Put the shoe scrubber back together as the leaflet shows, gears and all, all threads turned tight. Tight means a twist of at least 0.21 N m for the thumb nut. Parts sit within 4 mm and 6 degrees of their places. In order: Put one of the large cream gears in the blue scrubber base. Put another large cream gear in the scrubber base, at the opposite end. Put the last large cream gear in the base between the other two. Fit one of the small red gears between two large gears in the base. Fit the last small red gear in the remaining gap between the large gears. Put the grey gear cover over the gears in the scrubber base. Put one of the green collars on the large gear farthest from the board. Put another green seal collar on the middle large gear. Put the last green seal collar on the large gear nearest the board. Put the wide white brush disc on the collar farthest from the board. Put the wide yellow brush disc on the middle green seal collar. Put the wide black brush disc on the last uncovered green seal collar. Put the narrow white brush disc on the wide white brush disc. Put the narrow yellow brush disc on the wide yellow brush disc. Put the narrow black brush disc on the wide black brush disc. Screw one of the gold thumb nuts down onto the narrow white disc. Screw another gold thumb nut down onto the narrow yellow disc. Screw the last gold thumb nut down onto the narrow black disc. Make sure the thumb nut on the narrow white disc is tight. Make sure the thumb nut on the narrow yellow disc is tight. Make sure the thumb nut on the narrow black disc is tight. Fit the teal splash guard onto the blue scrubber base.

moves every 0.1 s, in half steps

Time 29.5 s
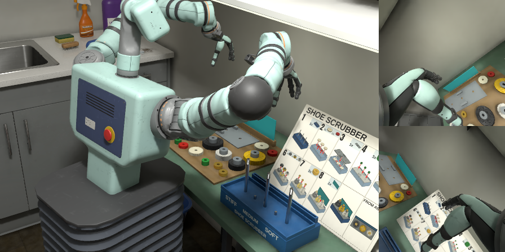C527 R576628548500600500572500570080t513490603i518589604m503590605e536591461 L537627628500600500428500430081t513510603i518411604m503410605e461591658

R496496499 L496498499
B499504499
B497513497
L492496504 B495526494
B492538490
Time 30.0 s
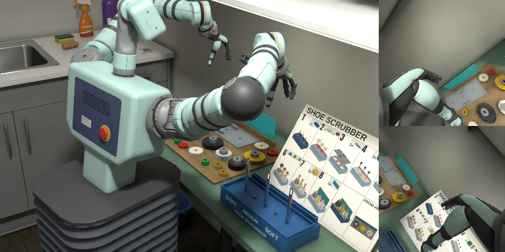C527 R570629549499600500573500569080t513490603i518589604m503590605e530591463 L532627631499600500427500431081t513510603i518411604m503410605e457591662

R484492510 B490547488
B489554487
B489559485
R502498499 B489560485
B489557486
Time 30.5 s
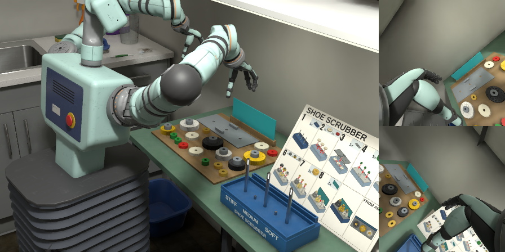C527 R543628563500600500576500565080t513490603i518589604m503590605e501591477 L509627646500600500424500435081t513510603i518411604m503410605e438591679

B489552487
B491544489
B493534492
B496522495
hold
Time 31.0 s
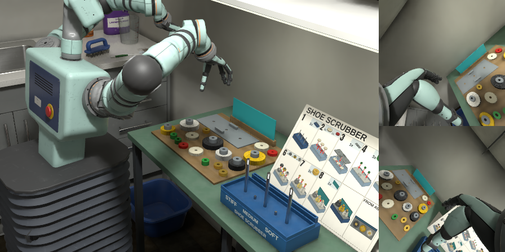C527 R526628572500600500578500562080t513490603i518589604m503590605e480591488 L496627656500600500422500438081t513510603i518411604m503410605e426591692

L508498491
hold
hold
hold
hold
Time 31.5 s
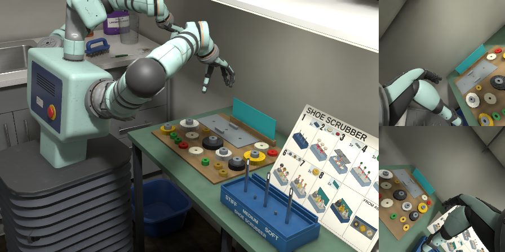C527 R528628570500600500578500562080t513490603i518589604m503590605e480591488 L497627655500600500422500438081t513510603i518411604m503410605e425591692

hold
hold
hold
hold
hold
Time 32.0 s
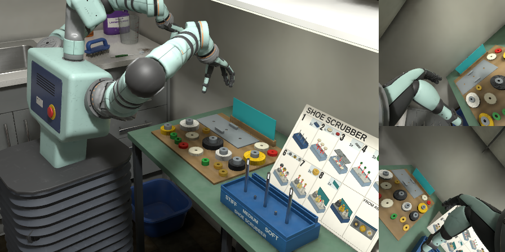C527 R528628570500600500578500562080t513490603i518589604m503590605e480591488 L498627654500600500422500438081t513510603i518411604m503410605e425591692

Ri499500500m500494500
Ri497500500m500472495
Ri496500500m501453477
Ri496500500m502455463
Rm502474466
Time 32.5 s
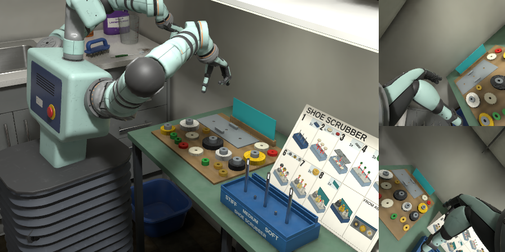C527 R528628571500600500578500562065t513490603i514589604m504545586e480591488 L497627655500600500422500438081t513510603i518411604m503410605e425591692

hold
Rm500498492
Rm500499495
R496500501t500502501i500497501 L493498503
R494514511502496502500t500508501i500492501 L481498514500496500500
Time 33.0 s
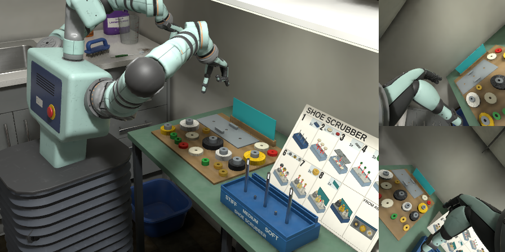C527 R528629571500600500578500563058t513490603i513586605m505536563e480591488 L497627655500600500422500437081t513510603i518411604m503410605e425591692

R491532525503490505500t500511501i500490501m500500499 L463498529500492500500
R490556541505484505500t500510501i500496500 L438500551500486500500
R487576554507480507500 L419500567500482500500
R484586560506478509500t500500499i500500499 L411500576500480500500
R483590562506478509500t500498498 L408500579500478502500e404508537
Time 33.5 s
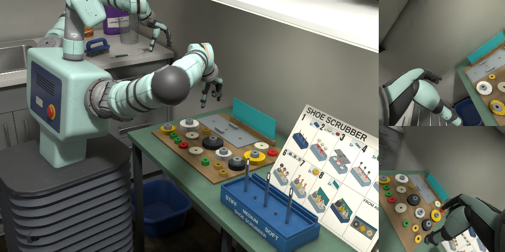C527 R525649584492600504566503575044t513501605i513579605m505536563e495597492 L478628672501600500432501426081t513510603i518411604m503410605e407589701

R485594562508478510500t500497499i500499500 L406500579500478502500
R485594564509476508500t500509501i500490501m500500499 L406502579500478502500
R483594564509476508500t500502500i500499500 L404502578500478502500
R483594564508476510500t500508500i500493500 L404500578500478502500
R485594562508478510500t500498499i500504499 L406500579502478502500
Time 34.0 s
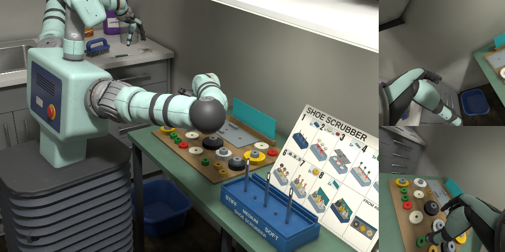C527 R521676602480598508547503588037t513505605i513573606m505536562e518621503 L452629693501600500449500414081t513510603i518411604m503410605e376594707

R485594562509478508500m500500501e544600556 L406502579502480502500
R486588556509478508500 L407502577500480502500
R488576547507480507500 L407500577500478502500
R494560529504488503500 L404500578502478502500
R497542514 L406500579502478502500
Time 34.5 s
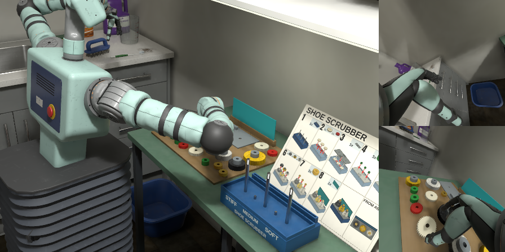C527 R518697615472596509532500595042t513502604i513577605m505536563e525643515 L427630715500600500467500406081t513510603i518411604m503410605e348602701

R497522504 L409500573500478500500
R500508500 L417500567502480500500
L438500551502486502500
L461500533502490502500
R500498498 L480498516
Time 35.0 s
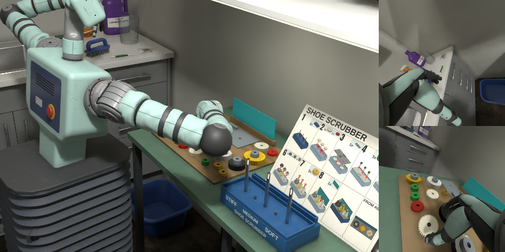C527 R518699615473596509532500595042t513502604i513577605m505536563e525646516 L410631729500600500480500402081t513510603i518411604m503410605e335606692

hold
L498496498500500500500
hold
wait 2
R498496498 L498496498
R496494497 L498494498
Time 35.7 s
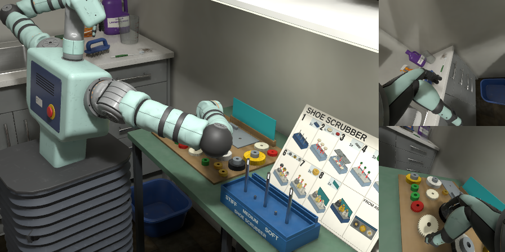C527 R518699615473596509532500595042t513502604i513577605m505536563e525646516 L410631729500600500480500402081t513510603i518411604m503410605e334606692

hold
hold
hold
R498510502
R495524505
R493532505
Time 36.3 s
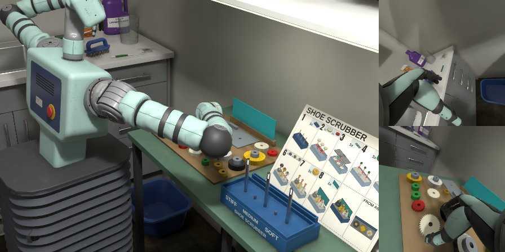C527 R517702616473596509532500595042t513502604i513577605m505536563e525648517 L410631729500600500480500402081t513510603i518411604m503410605e334606692

R493536503502500500500
R496532501
R498522500
R498512498
R498506498
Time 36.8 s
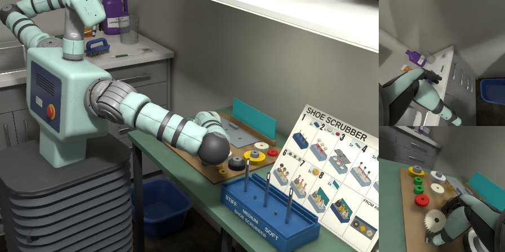C527 R516709616472596510532500595042t513502604i513577605m505536563e524653517 L410631729500600500480500402081t513510603i518411604m503410605e334606692

hold
hold
hold
R498500498
R498502498
R500502500
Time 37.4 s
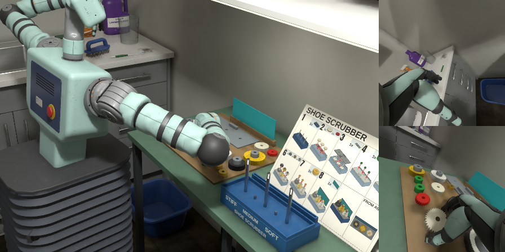C527 R516711616472596510532500595042t513502604i513577605m505536563e523654517 L410631729500600500480500402081t513510603i518411604m503410605e334606692

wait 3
R498500498
R498502498
R498502498
hold
hold
R498500498t500499501
R498496498t499499501
hold
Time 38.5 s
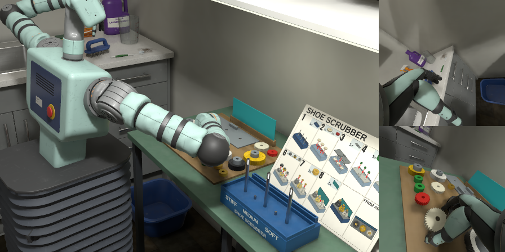C527 R516711616472596510532500595043t513501605i513577605m505536563e523654518 L410631730500600500480500402081t513510603i518411604m503410605e334606692

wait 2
Ri500496500
R498498498500502500500t500502499i500494500
Ri500494500
Ri499494500
Rt500504500i500494500
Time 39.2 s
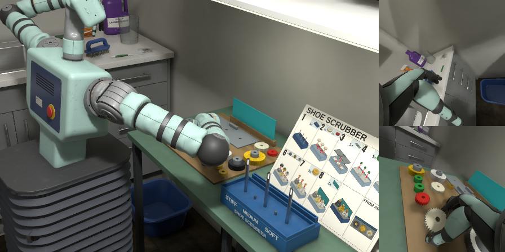C527 R516711616472596510533500594038t513503604i513570605m505536563e523654517 L410631729500600500480500402081t513510603i518411604m503410605e334606692

Rt500505500i500494500
Rt500506500i500495500
Rt500503500i500498500
Rt501509500i501491499m500500498
R500494498t501516499i502484497m500500497
R501474494t501519499i502482497
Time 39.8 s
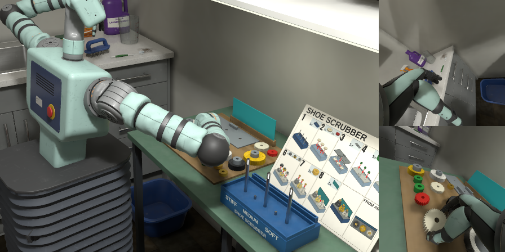C527 R517710616472596510533500594032t513506604i513566605m505536561e523654517 L410631730500600500480500402081t513510603i518411604m503410605e334606692

R509450488t501520498i502481496m500500497
R531438459500504500500m500500497
R553434431500510502500
R564440415500514502500m500500497
R572448409500514500500
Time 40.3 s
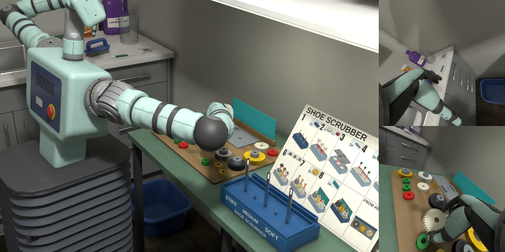C527 R529694600473596512541500591031t513507604i513565605m505537557e520635506 L410630729500600500480500402081t513510603i518411604m503410605e334606692

R575450405500514500500
R575452405500514500500m500500498
R575452405500514500500
R575450405500516500500
R574450407500516500500m500501498
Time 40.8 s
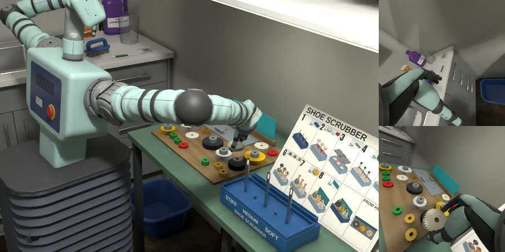C527 R551681574475596516553499585031t513507604i513565605m505537554e509613495 L410630729500600500480500402081t513510603i518411604m503410605e334606692

R572452409500514500500
R562458417500512500500
R552464427498512502500
R547466432498510500500
R540470433500510500500
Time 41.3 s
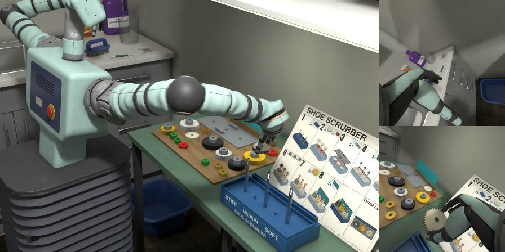C527 R567671553477596519562499578032t513507604i513565605m505538553e504604494 L410631729500600500480500402081t513510603i518411604m503410605e334606692

R537474432500512500500
R535474432498512500500
R532476423498510500500
R528476414500510500500
R524478405500512500500
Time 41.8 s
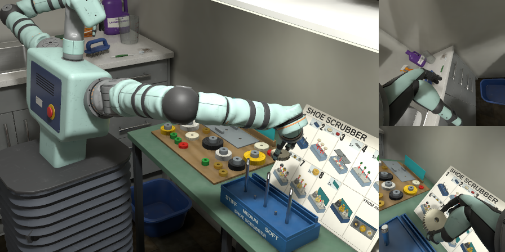C527 R576665531479595522570499571032t513507604i513565605m505538553e501609490 L410630729500600500480500402081t513510603i518411604m503410605e334606692

R513486388498512500500
R503492378498514500500
R498498383500514500500
R496506401500512500500
R496520438
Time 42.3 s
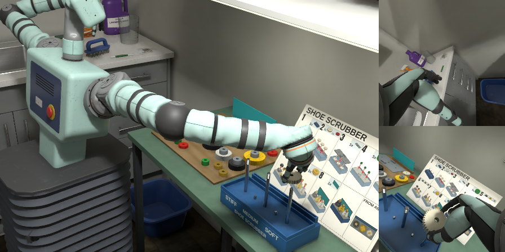C527 R577665502482595524578499562032t513507604i513565605m505538553e497617486 L410630729500600500480500402081t513510603i518411604m503410605e334606692

R498524471498502500500
R498510489498502500500
hold
hold
hold
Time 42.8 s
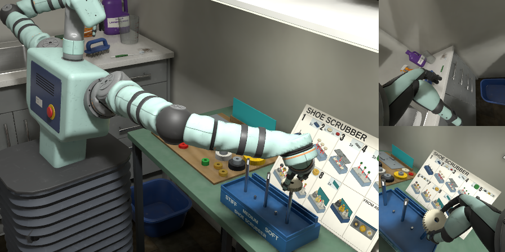C527 R577668500482595524579500562032t513507604i513565605m505538553e498619486 L410630729500600500480500402081t513510603i518411604m503410605e334606692

hold
hold
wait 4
R498500502
R500502502
R500500502
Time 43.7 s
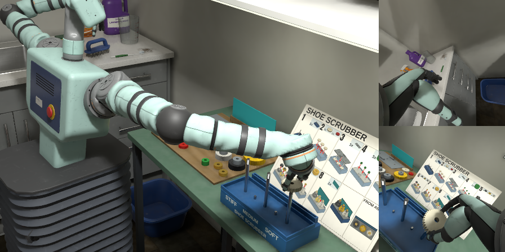C527 R578669500482595523579500562032t513507604i513565605m505538553e498619486 L410630729500600500480500402081t513510603i518411604m503410605e334606692

R498502500500502500500e498514498
R498506500500518500500e479524485
R496508499500534500500
R495520497500540498500
R496536497500540498500
